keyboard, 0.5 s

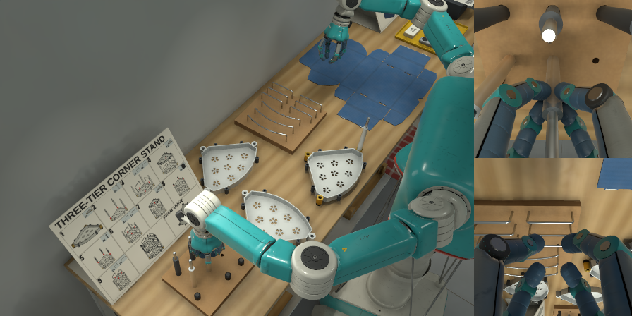R 321 1069 1327, -18 95 -25, 18 -22 -96, 25, tips 0 -19 123, 19 0 123, 0 19 123, -19 0 123. L -81 1153 610, 0 100 -2, -11 2 99, 10, tips 0 11 124, 12 0 123, 0 -13 124, -13 0 123. Camera 1268, 0 77 63, 100 0 0

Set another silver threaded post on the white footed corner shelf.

L> d11 r25 w15 q3 x10 thumb 0 -3 -1 index -2 0 -1 middle 0 2 -1 ring 2 0 -1
